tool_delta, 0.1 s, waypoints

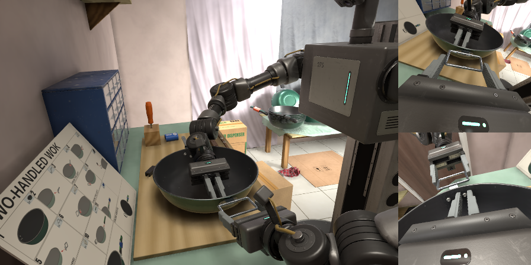R 32 391 528, 22 28 -93, -97 0 -23, 14. L 80 378 458, -34 29 89, 93 0 36, 85. Base. Camera 475, -2 36 93, 100 5 0

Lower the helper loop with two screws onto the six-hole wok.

R500500495500498501500 L500500500500499499490 B500500500
